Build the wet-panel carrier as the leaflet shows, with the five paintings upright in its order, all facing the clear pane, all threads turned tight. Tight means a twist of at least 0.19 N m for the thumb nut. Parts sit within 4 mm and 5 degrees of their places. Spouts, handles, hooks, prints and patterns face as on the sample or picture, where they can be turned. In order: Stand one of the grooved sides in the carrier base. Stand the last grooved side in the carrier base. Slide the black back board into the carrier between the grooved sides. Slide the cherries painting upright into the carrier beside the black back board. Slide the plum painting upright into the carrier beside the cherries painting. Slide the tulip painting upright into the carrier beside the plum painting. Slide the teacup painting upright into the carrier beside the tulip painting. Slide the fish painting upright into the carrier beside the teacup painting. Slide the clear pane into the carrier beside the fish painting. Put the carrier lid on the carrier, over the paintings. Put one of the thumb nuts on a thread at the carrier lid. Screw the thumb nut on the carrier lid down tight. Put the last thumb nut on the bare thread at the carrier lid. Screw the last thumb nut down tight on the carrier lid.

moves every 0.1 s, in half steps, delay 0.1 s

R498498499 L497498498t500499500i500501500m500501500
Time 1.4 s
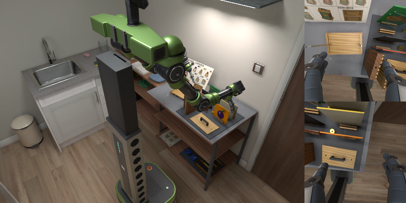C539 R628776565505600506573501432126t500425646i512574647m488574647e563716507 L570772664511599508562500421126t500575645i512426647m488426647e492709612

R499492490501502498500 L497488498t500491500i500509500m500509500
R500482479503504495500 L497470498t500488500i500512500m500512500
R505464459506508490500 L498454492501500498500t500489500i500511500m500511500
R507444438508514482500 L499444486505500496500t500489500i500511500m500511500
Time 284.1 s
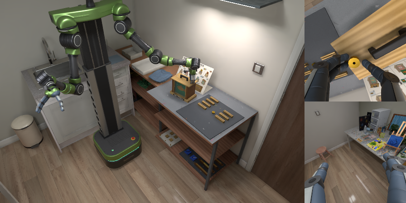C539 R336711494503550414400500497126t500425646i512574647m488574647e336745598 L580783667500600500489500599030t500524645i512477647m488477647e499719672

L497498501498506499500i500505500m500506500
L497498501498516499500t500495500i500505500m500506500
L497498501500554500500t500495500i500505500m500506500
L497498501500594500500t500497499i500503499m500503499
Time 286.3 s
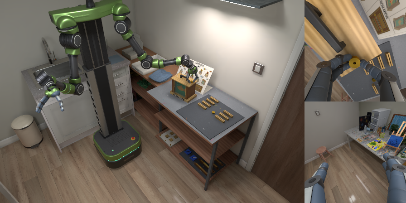C539 R336711494503550414400500497126t500425646i512574647m488574647e336745598 L581783667500600500599500517020t500520645i512483646m488482647e479736680

L499498502500360500500t500503500i500496500m500497500
L499498502502356501500t500503499m500498499
L499496502503354499500t500501500i500498500m500497500
L499496502503354499500t500501500i500498500m500497500
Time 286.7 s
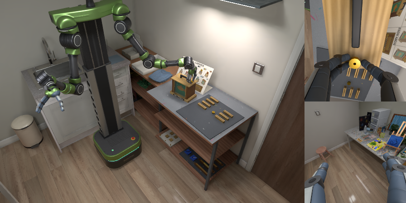C539 R336711494503550414400500497126t500425646i512574647m488574647e336745598 L580783667499600499560502580027t500523645i512479646m488480647e488730675

L498496503503360499500
L498496503503398499500
Lt500501501i500499500
L496496503502478501500
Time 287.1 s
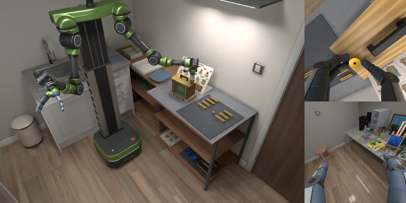C539 R336711494503550414400500497126t500425646i512574647m488574647e336745598 L580783667500600500494500600029t500523645i512477647m488477647e498720672

hold
L497498501
hold
hold
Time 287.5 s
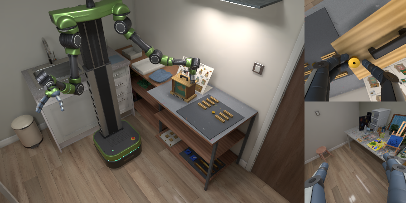C539 R336711494503550414400500497126t500425646i512574647m488574647e336745598 L580783667500600500489500599030t500524646i512477647m488477647e499720672

Lt500494500i500505500m500506500
L499498502500502500500
L499498502500506500500t500494500i500505500m500506500
L499498502500516500500t500494500i500505500m500506500
